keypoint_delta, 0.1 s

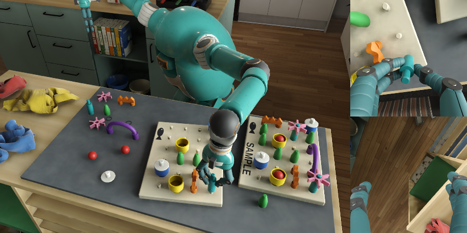R -447 604 1441, 0 100 -1, 28 -1 -96, 126, tips 0 -75 146, 12 74 147, -12 74 147. L 103 718 543, -5 100 2, 83 5 -55, 13, tips 0 15 144, 12 -15 146, -12 -15 146. Base. Camera 1661, -1 65 76, 100 2 0

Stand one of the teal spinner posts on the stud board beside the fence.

R500500500 L500509500489500507510501493t500476487i500521491m500522490
